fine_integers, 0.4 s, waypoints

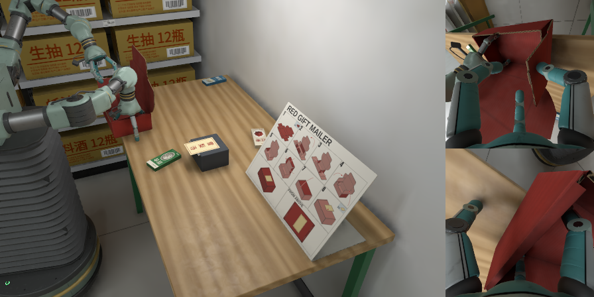R 537 45 16, -2 3 -100, -27 96 4, 129, tips 0 -75 147, 59 35 149, -63 39 147. L 441 248 164, 34 -46 -82, -48 66 -57, 65, tips 0 40 146, 35 -21 147, -35 -20 147. Base. Camera 680 -1291 828, 15 80 -58, 98 -18 0
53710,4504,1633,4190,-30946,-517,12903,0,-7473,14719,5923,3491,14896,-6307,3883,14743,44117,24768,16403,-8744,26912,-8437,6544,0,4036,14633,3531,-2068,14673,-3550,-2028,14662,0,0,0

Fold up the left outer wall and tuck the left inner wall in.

53687,4321,-299,4181,-31229,192,11464,0,-7622,14718,5175,3321,15047,-5754,3259,14911,41448,34266,12288,-8458,26114,-9972,6616,0,4131,14638,3557,-2093,14679,-3583,-2023,14680,-10,-4,-1
